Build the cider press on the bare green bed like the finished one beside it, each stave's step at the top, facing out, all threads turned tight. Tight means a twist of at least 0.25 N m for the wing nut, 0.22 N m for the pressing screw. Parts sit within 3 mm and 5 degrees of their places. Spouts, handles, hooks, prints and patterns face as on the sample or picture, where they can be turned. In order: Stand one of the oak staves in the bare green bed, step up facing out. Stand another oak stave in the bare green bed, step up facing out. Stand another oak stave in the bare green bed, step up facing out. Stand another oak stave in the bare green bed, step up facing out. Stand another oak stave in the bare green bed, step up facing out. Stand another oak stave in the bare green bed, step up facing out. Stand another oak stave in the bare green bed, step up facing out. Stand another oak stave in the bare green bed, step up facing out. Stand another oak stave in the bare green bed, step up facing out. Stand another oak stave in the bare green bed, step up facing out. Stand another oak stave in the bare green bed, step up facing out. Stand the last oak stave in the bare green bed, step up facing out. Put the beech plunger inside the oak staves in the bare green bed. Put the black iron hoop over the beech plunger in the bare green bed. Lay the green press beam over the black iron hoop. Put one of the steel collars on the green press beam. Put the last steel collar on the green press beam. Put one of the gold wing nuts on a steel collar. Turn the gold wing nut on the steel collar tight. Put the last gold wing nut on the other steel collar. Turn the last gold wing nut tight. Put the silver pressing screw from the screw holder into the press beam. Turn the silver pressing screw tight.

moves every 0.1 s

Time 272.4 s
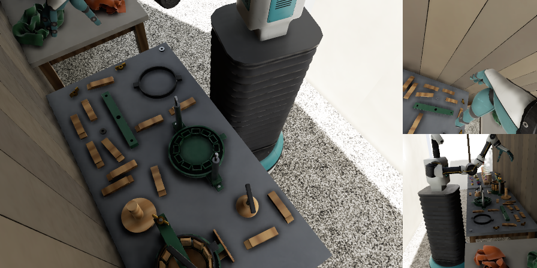C561 R413644415500600500405500468096t515488623i521606624m504606625r487607622l472604602e469654467

R502498500
R501499500
R499500501500501501500
R496503503499503501500
R492507505498505501500
R487511509498507502500
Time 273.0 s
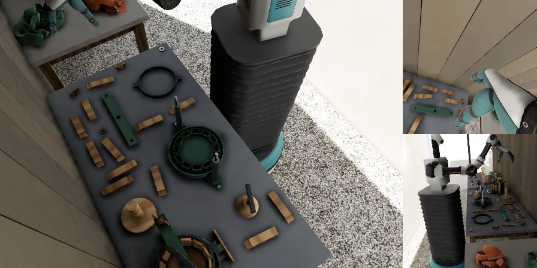C561 R411647416499600499404499472096t515488623i521606624m504606625r487607622l472604602e469655468

R483514512498509503500
R480517515497511504500
R478520518496513505500
R475524523496514506500
R474527527497516506500
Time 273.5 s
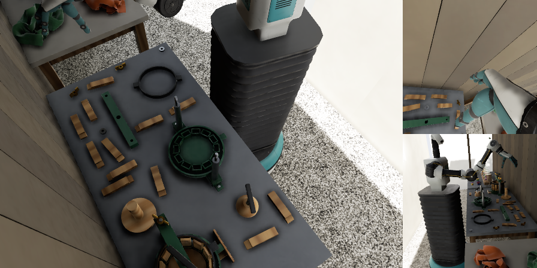C561 R400655423492600494401491490096t515488623i521606624m504606625r487607622l472604602e468665471

R473530532497517507500
R473532537497519509500
R474534542497520510500
R476535547498521511500
R479535552499520513500
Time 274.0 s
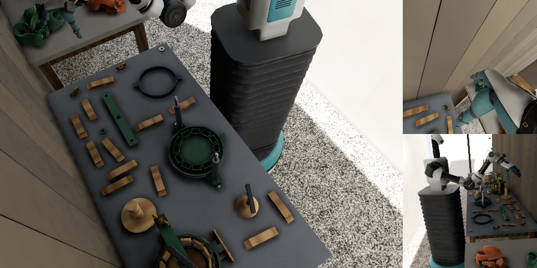C561 R386672442476597494405478522096t515488623i521606624m504606625r487607622l472604602e470683478

R484535556501520514500
R489534559502520515500
R494531562503520516500
R500528564504519518500
R506525565505517519500
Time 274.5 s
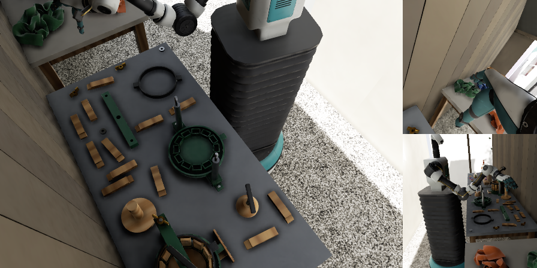C561 R380689475450586510429452551096t515488623i521606624m504606625r487607622l472604602e480704490

R511522562507514519500
R512522554510509518500
R509525540513502517500
R502529521515493515500
R496529502516486512500
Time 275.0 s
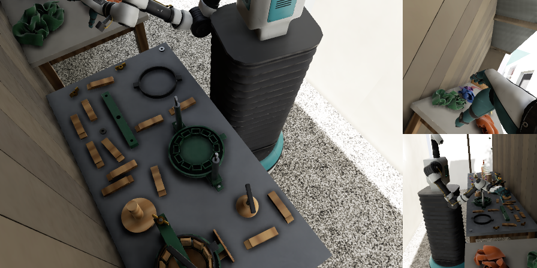C561 R382701496428565526448426542096t515488623i521606624m504606625r487607622l472604602e496721505

R491527489514482510500
R491524482512480508500
R493523479511479507500
R497523479510478507500
R500522480509478507500
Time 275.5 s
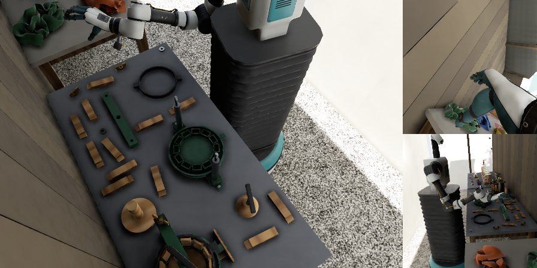C561 R377713487414551511450414509096t515488623i521606624m504606625r487607622l472604602e503725515

R504522483508479507500
R506519487508480507500
R508515493509481507500
R510511499510481508500
R511506505512482508500
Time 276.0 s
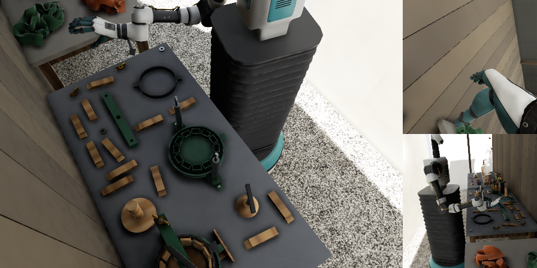C561 R380721483409540489463409480096t515488623i521606624m504606625r487607622l472604602e506726527

R512504509513483508500
R511501512514484508500
R512501512514485507500
R512500511513486506500
R512500509512488505500
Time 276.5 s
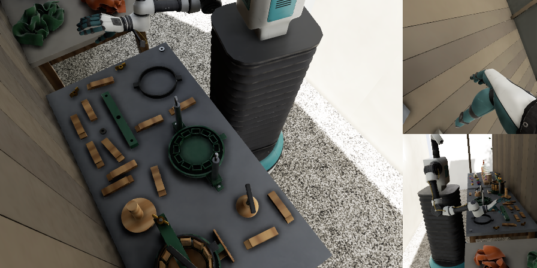C561 R386722488409533474482414453096t515488623i521606624m504606625r487607622l472604602e506723543

R512501508511489503500
R511501507509490502500
R509502505508492501500
R507501504506494501500
R505500502504496501500
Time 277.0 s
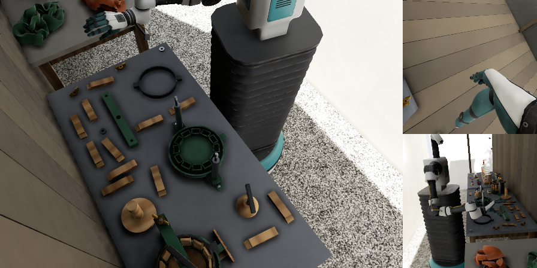C561 R390724491412534466492420440096t515488623i521606624m504606625r487607622l472604602e507720552

hold
hold
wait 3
R502497498
R502496498
hold
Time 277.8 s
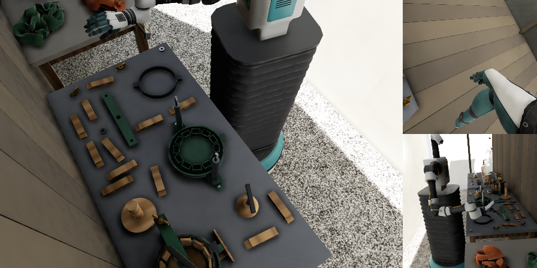C561 R390724491413534465493421439096t515488623i521606624m504606625r487607622l472604602e507719553

R501497498
hold
hold
hold
Ri499500500m500496500
Ri497500500m500476497r500484501l500495502
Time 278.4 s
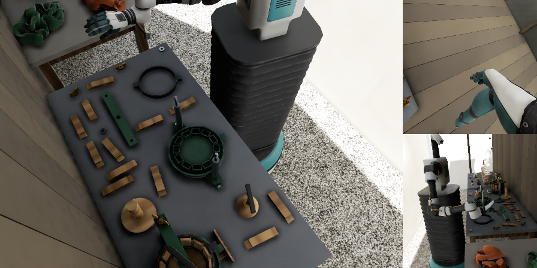C561 R390724491413534465493421439096t515488623i521606624m504604625r487606622l472604602e507720553

Ri496500500m501449480r500456492l502471507
Ri495500500m502445456r502438465l506442491
Rm502466457r503452448l507442463
Rm501488473r502478457l505467455
Rr501497480l501493467
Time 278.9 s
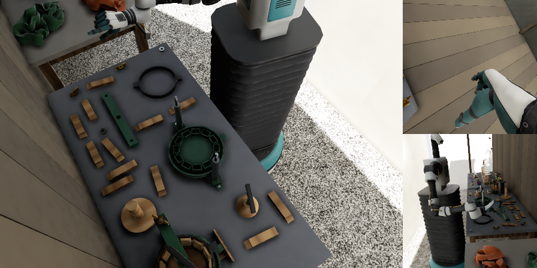C561 R390724491413534465493421439072t515488623i515605624m506544579r490539571l479538568e507720553

Rm500499495r500500495l500500489
Rr500500498l501500498
Rr500501497l500500498
Rr500501497l500500498
Rr500500498
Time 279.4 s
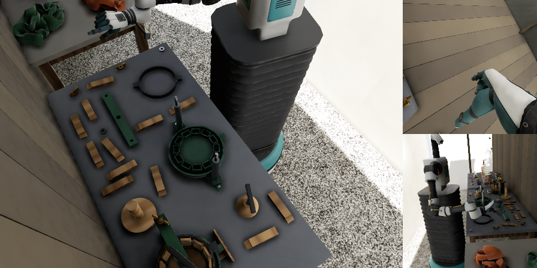C561 R390724491413534465493421439072t515488623i515605624m506544575r490540567l479539561e507720553

Rr500500499l500500499 B499500501
B494496509
B486489522
B477482536
B472478544
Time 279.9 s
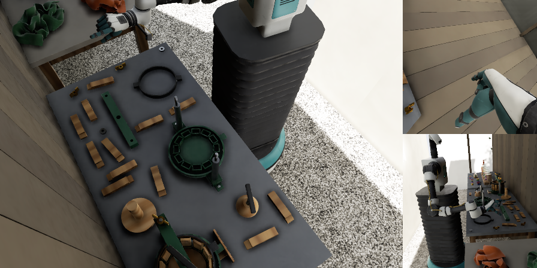C561 R393724486415535461496421439072t515488623i515605624m506544575r490540566l478539560e507719556

B472478544
B478483534
B487490520
B493495513
B491493520
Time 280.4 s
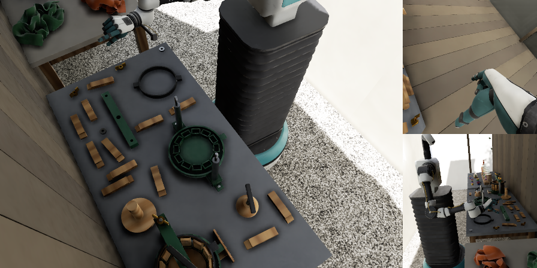C561 R400724480420534451503421439072t515488623i515605624m506544575r490540566l478539560e505720560

B482487537
B475482548
B473481548
B479485538
B489492521
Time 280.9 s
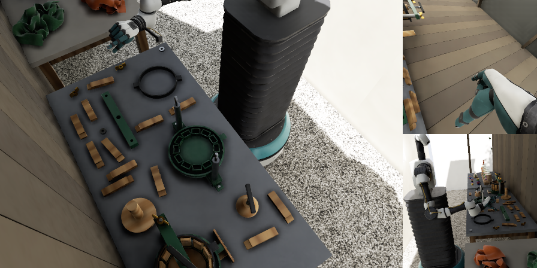C561 R410723471427534440512421440072t515488623i515605624m506544575r490540566l478539560e502719565

B495495515
B494492525
B489486542
B486482550
B486484544
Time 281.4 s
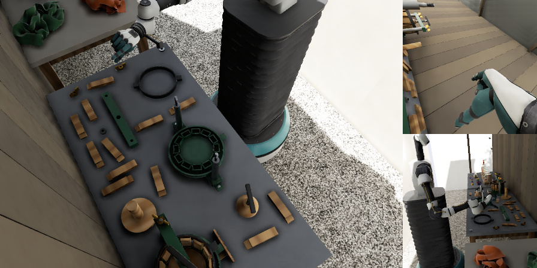C561 R415724458435534432519421442072t515488623i515605624m506544575r490540566l478539560e496719564

B491490528
B496495515
B500493520
B500487536
B500481548
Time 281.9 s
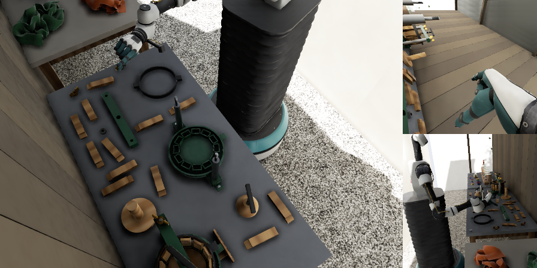C561 R420723447442534426525421444072t515488623i515605624m506544575r490540566l478539560e490720562

B499481548
B499485538
B500492520
B502493516
B505487527
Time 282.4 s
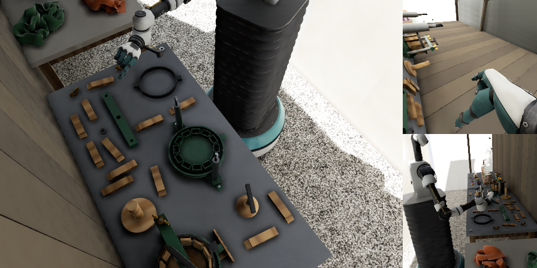C561 R423723437451534420531421447072t515488623i515605624m506544575r490540566l478539560e480720557

B508478543
B510474550
B509477543
B505486526
B503492515
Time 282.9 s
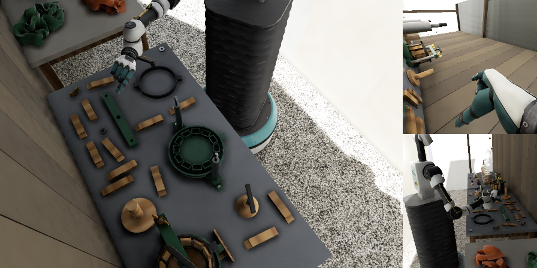C561 R423725422462535414537421451072t515488623i515605624m506544575r490540566l478539560e465719548

B504489521
B508479537
B512471548
B512471547
B509477536
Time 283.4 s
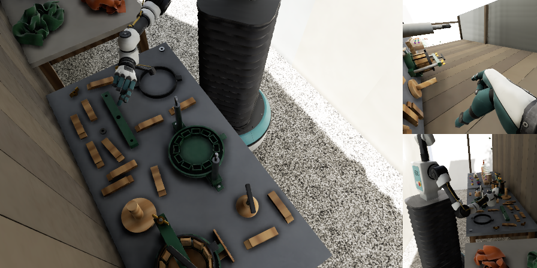C561 R426724407474535410543421457072t515488623i515605624m506544575r490540566l478539560e452719538

B504490517
hold
hold
hold
hold
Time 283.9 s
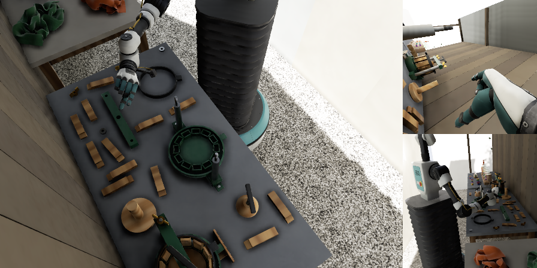C561 R430723405475534409545421458072t515488623i515605624m506544575r490540566l478539560e449720536

hold
hold
hold
hold
hold
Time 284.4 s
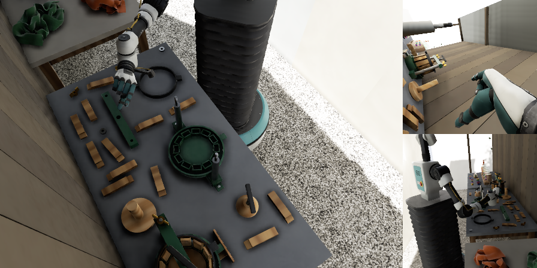C561 R428724405475534409544421458072t515488623i515605624m506544575r490540566l478539560e449720535

hold
hold
hold
hold
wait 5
R498500502
